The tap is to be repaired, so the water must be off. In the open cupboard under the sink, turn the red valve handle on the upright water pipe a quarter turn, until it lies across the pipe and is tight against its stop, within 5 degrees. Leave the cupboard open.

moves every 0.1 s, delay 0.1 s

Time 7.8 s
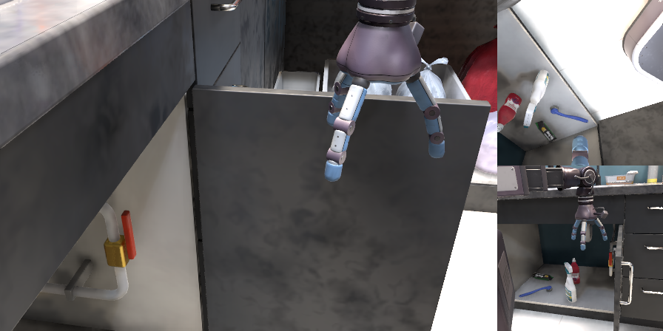C530 R536564386500600500535500407142t500418647i571541647m429541647e551502366

hold
R498500500500503501500t500506500i495497500m505497500
R495500500501507502500t500512500i490494500m510494500
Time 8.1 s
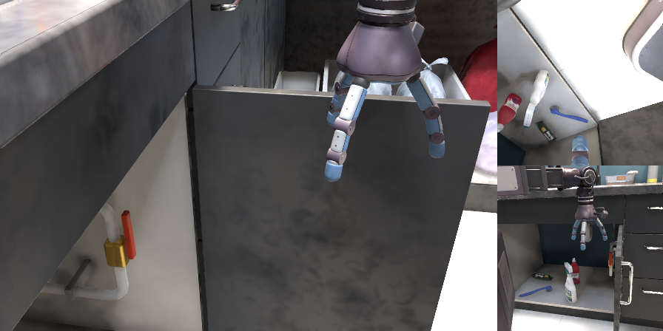C530 R536564386500600500535500407142t500418647i571541647m429541647e551502366

R489500501502515505500t500511500i490494500m510494500
R482499502503524508500t500509499i491495499m509495499
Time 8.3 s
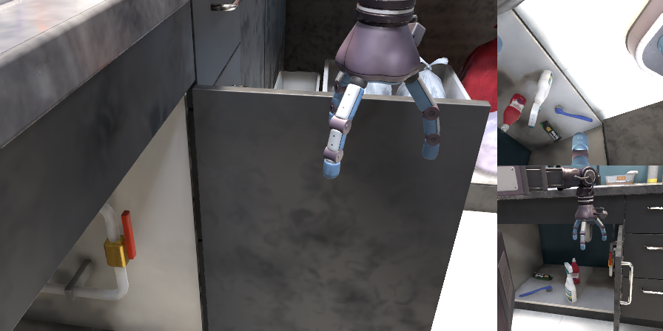C530 R536564386499600500532500405136t500424647i566538647m434538647e551502366

R476498503503534512500t500506500i491495500m509495500
R471497503502540514500t500505500i490495500m510495500
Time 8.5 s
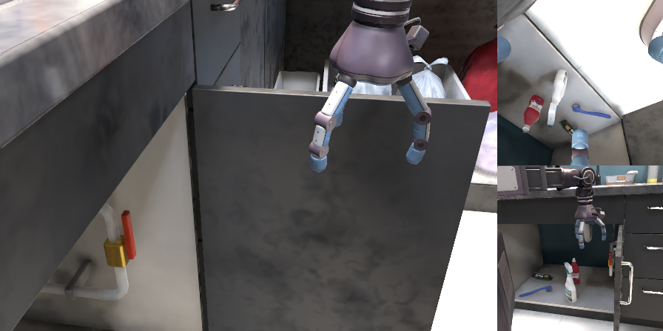C530 R532564387494600503515504401119t500432647i558534647m442534647e550502365

R469495503500544517500t500506500i490494500m510494500
R467493503498545518500t500507500i490494500m510494500
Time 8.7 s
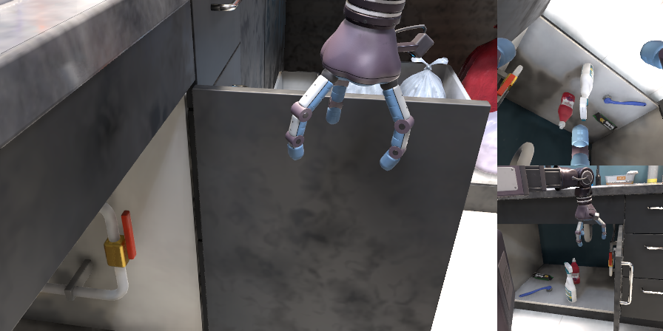C530 R527563388486599507490506401108t500435647i552531647m448530647e550502363

R467492503496546520500t500508500i490494500m510494500
R467490503494545521500t500508500i491495500m509495500
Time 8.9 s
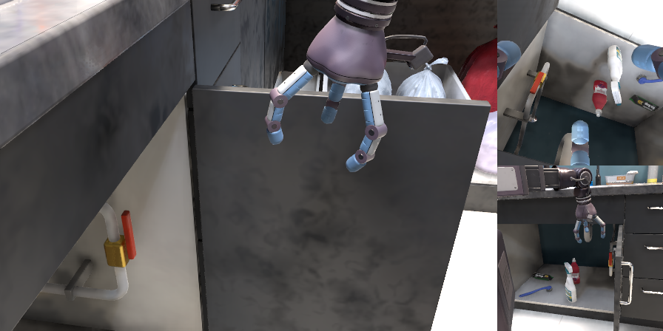C530 R520562388477597511462502407096t500439647i547527647m453527647e549502362

R469488503493544522500t500508500i496498500m504498500
R470487503491543522500t500508500i497498500m503498500
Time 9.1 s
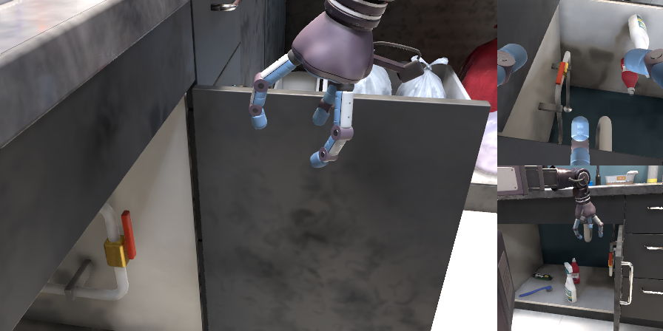C530 R514560389469594515439492421085t500444647i541524647m459524647e549502360

R472487502490540522500t500509500i498499500m502499500
R474487501489536521500t500501500i494497499m506497499
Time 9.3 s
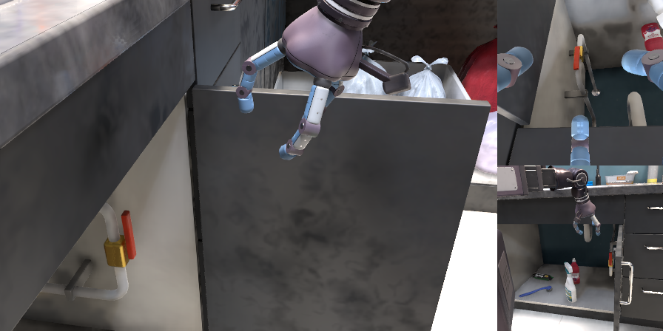C530 R509558390461590519422479441080t500449647i540523647m459523647e549502359

R480488501490528517500t500508499i485491497m515491497
R486491501492520512500t500501500i499499500m501499500
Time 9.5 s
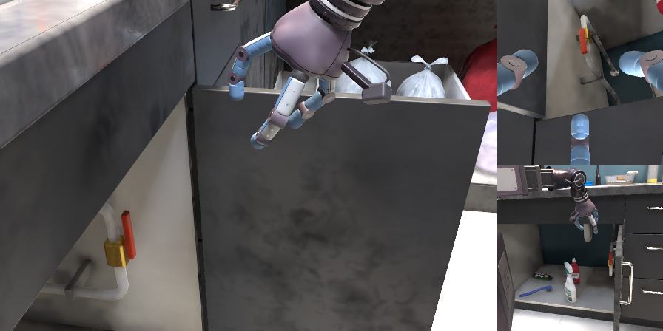C530 R504555390454586523415465460074t500452647i537522646m463522646e548502357

R492494501496511507500t500503500i504502501m496502501
R496498500498505504500
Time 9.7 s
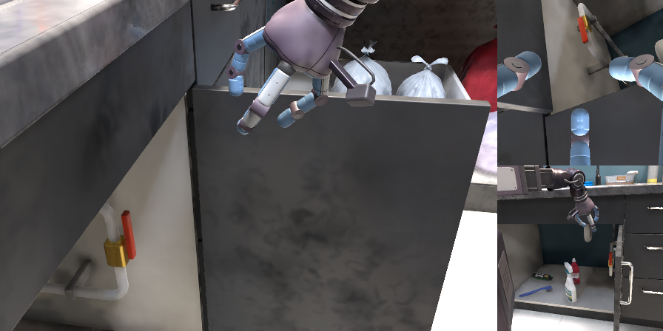C530 R502554390452584524414459470062t500455646i531518645m469518645e548502356

hold
R500500500
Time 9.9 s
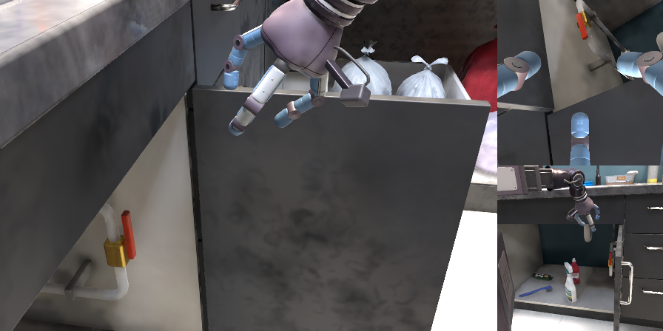C530 R501553390450583525414456474072t500455647i538522647m462522647e547502356

hold
hold
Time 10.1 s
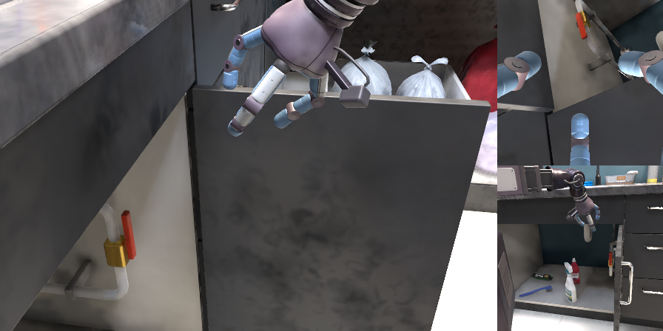C530 R501553390450583525414456474073t500455647i539522647m461522647e548502356

R501500500
R501503500
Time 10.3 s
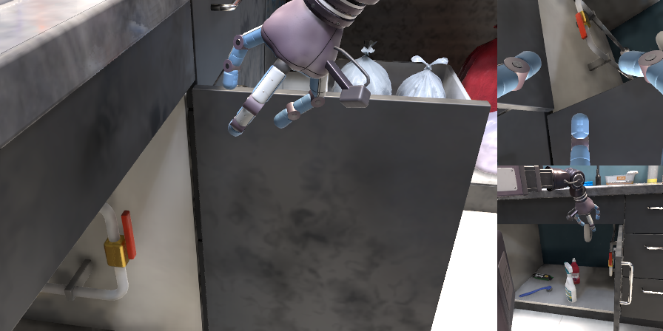C530 R501553390450583525414456474073t500455647i539522647m461522647e548502356

R500507500e500507499
R500512500e499512500
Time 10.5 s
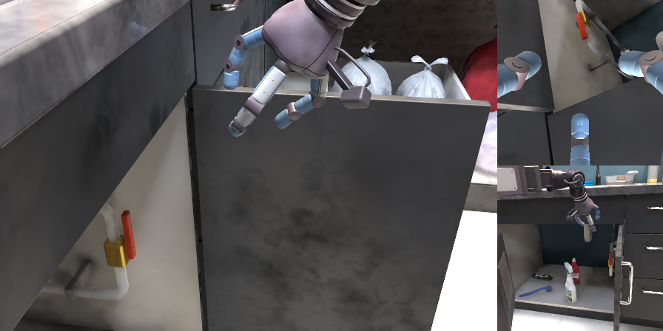C530 R501554390450583525414456474074t500455647i539522647m461522647e548503356

R500517500e499517500
R500521500e500521499
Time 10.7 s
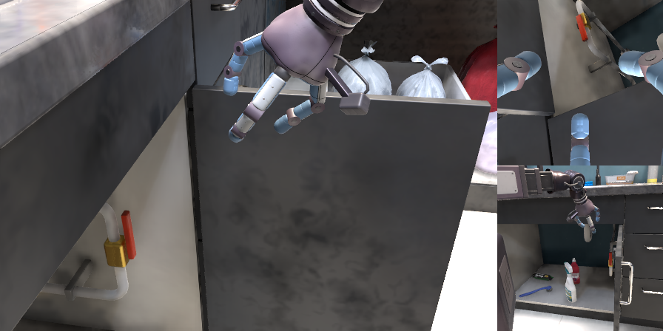C530 R501555390450583525414456474074t500455647i539522647m461522647e548504356

R500525500e499524500
R500528500e498526500
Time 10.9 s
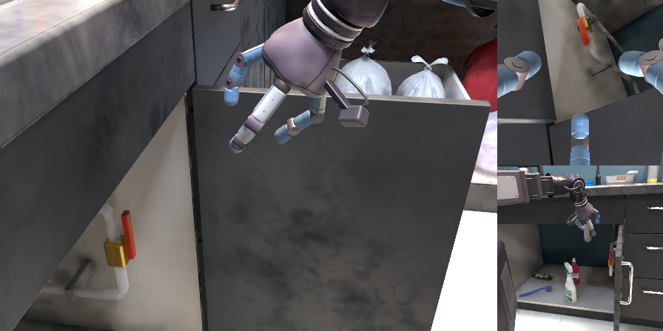C530 R501559390450583525414456474074t500455647i539522647m461522647e548508356

R500532500e497527501
R500534500e496527502
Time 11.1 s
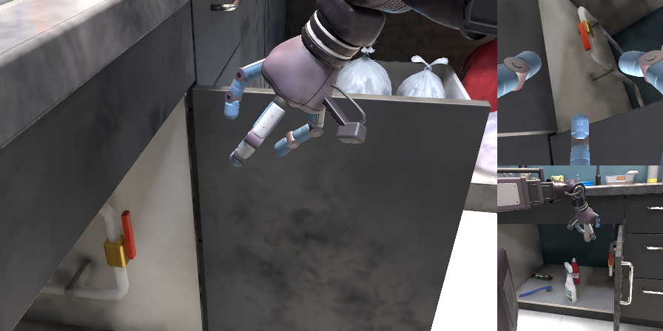C530 R501565390450583525414456474074t500455647i539522647m461522647e548512356

R500533500e497527501
R500532500e498527500
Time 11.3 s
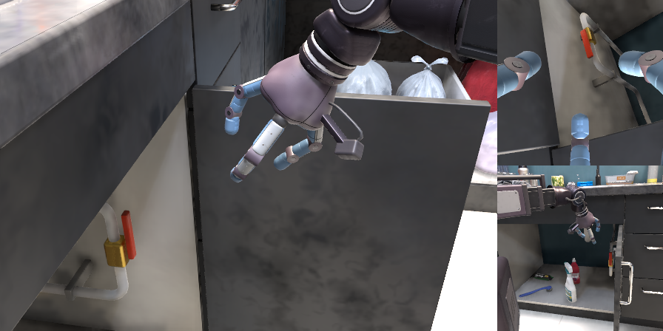C530 R501570390451584524413457474074t500455647i539522647m461522647e547518356

R500532500e499527500
R500532500e499527500
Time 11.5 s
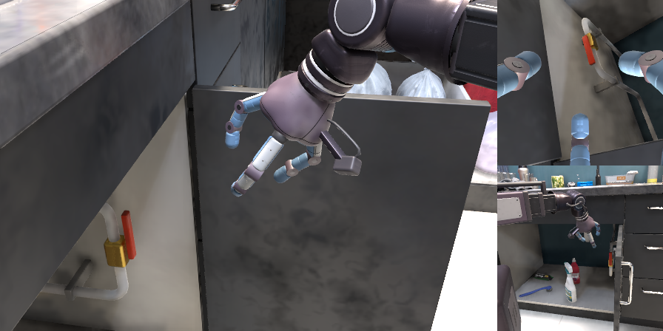C530 R501575390451584524413457475074t500455647i539522647m461522647e547523356

R500531500e499527500
R500531500e500527499
